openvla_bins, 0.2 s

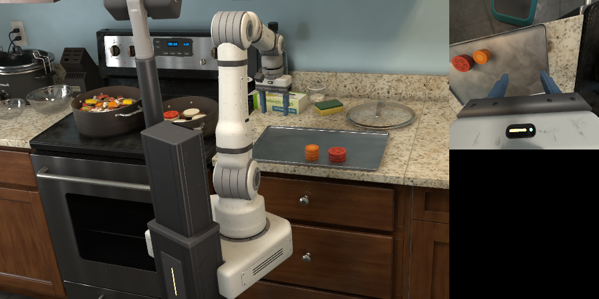R 167 -129 2046, 9 90 42, -88 -13 45, 68. Base. Camera 923, -10 -90 -43

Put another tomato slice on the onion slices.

160 136 110 128 128 128 157 128 128 128
